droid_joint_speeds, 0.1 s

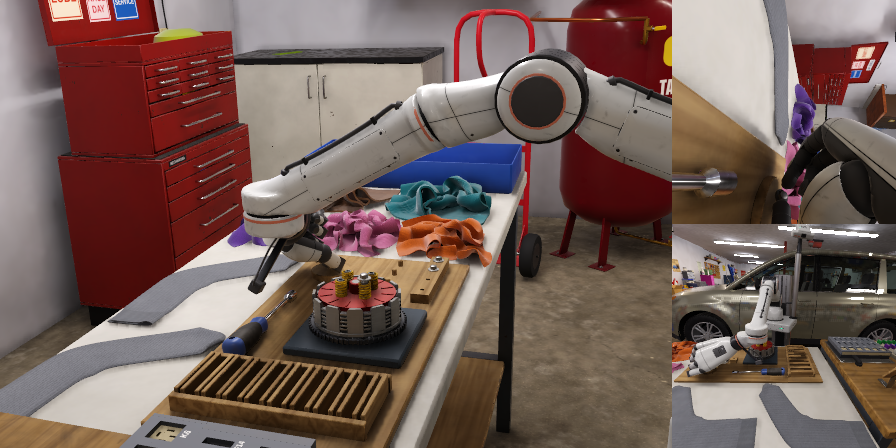R joints -15 62 58 -93 77 27, 829 -36 32, -19 -77 -61, 96 -26 4, 6, tips 24 47 155, 25 87 156, 9 62 106, -14 57 94, -30 55 85. Torso joints 453. Base. Camera 11 933 506, 61 -74 -30, -78 -63 -4

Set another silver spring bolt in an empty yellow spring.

[0.00, 0.00, 0.00, 0.00, 0.00, 0.00, 0.98, -0.001, 0.033, 0.002, 0.001, -0.031, 0.000, 0.000, 0.000, 0.000, 0.000, 0.000, 0.000, 0.000, 0.000, 0.000, 0.000, 0.000, 0.000, 0.00]
